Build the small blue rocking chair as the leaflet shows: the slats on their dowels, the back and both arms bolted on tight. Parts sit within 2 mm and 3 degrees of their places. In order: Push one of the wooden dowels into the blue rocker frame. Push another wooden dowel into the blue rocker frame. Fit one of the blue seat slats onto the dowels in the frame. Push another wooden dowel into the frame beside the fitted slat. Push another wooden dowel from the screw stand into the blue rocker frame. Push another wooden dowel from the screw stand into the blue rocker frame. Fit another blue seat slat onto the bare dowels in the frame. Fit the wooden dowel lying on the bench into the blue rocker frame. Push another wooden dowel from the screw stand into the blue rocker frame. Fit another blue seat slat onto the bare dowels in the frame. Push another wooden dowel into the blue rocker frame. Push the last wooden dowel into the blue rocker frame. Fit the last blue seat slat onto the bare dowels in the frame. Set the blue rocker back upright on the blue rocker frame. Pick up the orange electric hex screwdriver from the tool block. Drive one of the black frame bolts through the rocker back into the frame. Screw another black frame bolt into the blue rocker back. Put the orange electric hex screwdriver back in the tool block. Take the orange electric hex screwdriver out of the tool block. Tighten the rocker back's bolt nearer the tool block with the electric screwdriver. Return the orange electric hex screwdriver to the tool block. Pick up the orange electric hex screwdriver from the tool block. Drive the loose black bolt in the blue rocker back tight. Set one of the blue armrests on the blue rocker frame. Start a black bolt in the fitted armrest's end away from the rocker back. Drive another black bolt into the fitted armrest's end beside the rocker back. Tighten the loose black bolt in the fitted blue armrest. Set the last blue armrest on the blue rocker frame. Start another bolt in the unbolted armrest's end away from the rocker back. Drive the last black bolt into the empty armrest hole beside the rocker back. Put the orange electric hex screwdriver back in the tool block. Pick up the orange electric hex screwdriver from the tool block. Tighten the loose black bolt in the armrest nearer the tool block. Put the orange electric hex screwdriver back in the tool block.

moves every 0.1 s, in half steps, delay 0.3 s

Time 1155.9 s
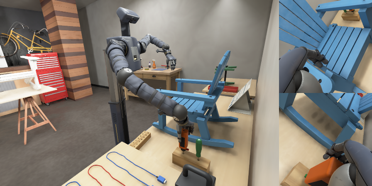C518 R550621413500600500556500583064t515507625i521586626m504586625r487586622l472588609e480533423 L571547581500600500467500595073t515497625i523410626m506409625r490460566l478460559e531470669

hold
Rt500507500i500493500m500492500r500492500l500491500
Rt500511500i500489500m500488500r500488500l500487500
Ri500489500m500488500r500488500l500488500
Rt500510500i500488500m500488500r500488500l500490500
Rt500510500i500494500m500495500r500495500l500495500
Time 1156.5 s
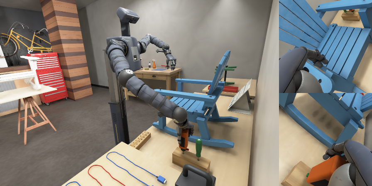C518 R550622414500600500556500583053t515512625i521580626m504580626r487580622l472580609e481534423 L571547581500600500467500595073t515497625i523410626m506409625r490460566l478460559e531470669

Rt500499500i500494500m500501500r500495500l500496500
Rt501516496i500492498m500497498l500497500
Rt502533490i499483495m500491497r501495499
Rt504543483i499478492m500488496r501494498
R500500500r501493498
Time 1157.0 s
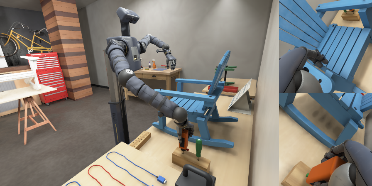C518 R550622414500600500556500583039t515518625i521571626m504572625r487571622l472570609e481534423 L571547581500600500467500595073t515497625i523410626m506409625r490460566l478460559e531470669

Rt503541484i500475492m501487496r500494498l500497500
Rt502539485
Rt501537487i500476493m501487497
Rt500533489i499479494m500489497r501496499
Rt499530490i499481495m500490497
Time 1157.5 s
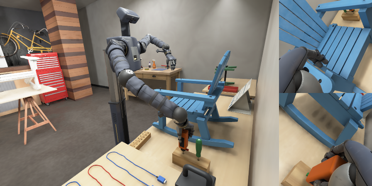C518 R550622413500600500556500583036t517521624i521572626m504571625r487570622l472567609e481534423 L571547581500600500467500595073t515497625i523410626m506409625r490460566l478460559e531470669

R500486500t498525493i500484496m500492498r501497499
R500464500t498522494i500485497
R501440499t498521495i500486497m501493498r500498499
R500428500t499521495i499487497
R500424500e475456475
R499426501t500525494i500487497e475456477
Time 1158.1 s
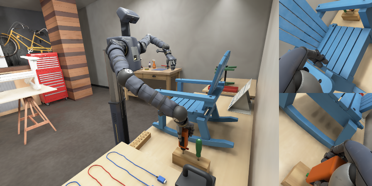C518 R550618413500600500556500583037t516519624i521571626m504571625r488571622l472566609e477530420 L572547581500600500467500595073t515497625i523410626m506409625r490460566l478460559e531470669

R499422513500498500500t501528493i500485496m500492498e470456479
R493414533500494500500t501530491i500483495m500491497e465454479
R489408551500490500500
R485408561500488500500
R485410566501488501500
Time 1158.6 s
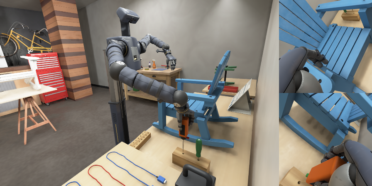C518 R550598415500600500555500583037t515519624i521571626m504571625r487571621l472566609e469519414 L571547581500600500467500595073t515497625i523410626m506409625r490460566l478460559e531470669

R485410569501488501500t502529492i499484496
R486412568500488500500
R486410568500488500500
R486412568501488501500t502527493
R485414569501486501500i499485496e496472496
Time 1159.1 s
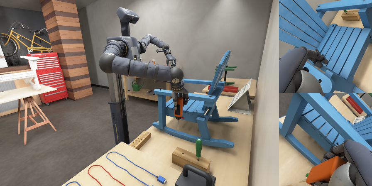C518 R546574432500600500546501589037t515519624i521571626m504571625r487571621l472566609e461509411 L571547581500600500467500595073t515497625i523410626m506409625r490460566l478460559e531470669

R483416574500486500500t501526493
R483418576500488500500m500492498
R483422579501488501500
R482426581501486501500
R480430585500486500500
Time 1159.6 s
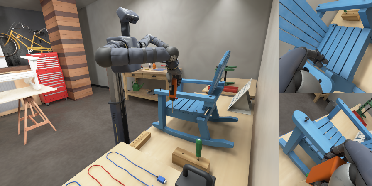C518 R542552450500600499535501594037t515519624i521571626m504571625r487571621l472566609e460503411 L571547581500600500467500595073t515497625i523410626m506409625r490460566l478460559e531470669

R480434588500488500500
R480436591501488501500e542478503
R479438592501488501500e552474507
R480440591500488500500e559474508
R482444586500488500500e561476513
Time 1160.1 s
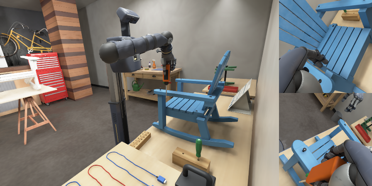C518 R537533472499600499524501597037t515519624i521571626m504571626r487571621l472566609e469499411 L571547581500600500467500595073t515497625i523410626m506409625r490460566l478460559e531470669

R485466566500490500500e550484513
R490502538501494501500e523496506
R496520516e507508501
hold
R499502499
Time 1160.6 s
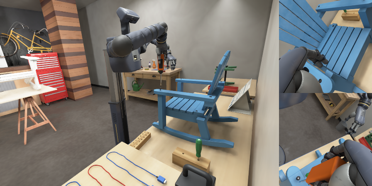C518 R532521493499600498514502599037t515520624i521571626m504571626r487571621l472566609e481494414 L572547581500600500467500595073t515497625i523410626m506409625r490460566l478460559e531470669

hold
hold
R497506503499500496500
R494512503499500493500
R493510501
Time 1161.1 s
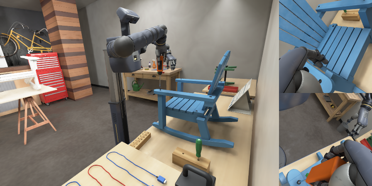C518 R532524494498600499514501599037t515519624i521571626m504571626r487571621l472566609e482495414 L571547581500600500467500595073t515497625i523410626m506409625r490460566l478460559e531470669

R497506500
hold
hold
hold
hold
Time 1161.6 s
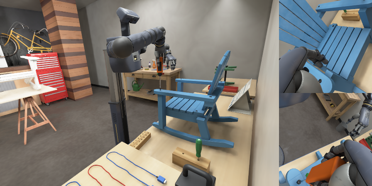C518 R531527494501600498514501599037t515519624i521571626m504571626r487571621l472566609e480496413 L571547581500600500467500595073t515497625i523410626m506409625r490460566l478460559e531470669

R500500500
R500502500
R500504500t501525494m501491497r500498500
R500506500
R499508501
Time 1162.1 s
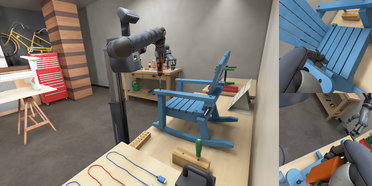C518 R532527495501600498514501599037t515519624i521571626m504571626r487571621l472566609e480496413 L571547581500600500467500595073t515497625i523410626m506409625r490460566l478460559e531470669

R499506501
R500506500t501527493i500485496m500491497
Rt501529492i500484496r500497500
Rt501530491m500490497
Rt502531491i500483496
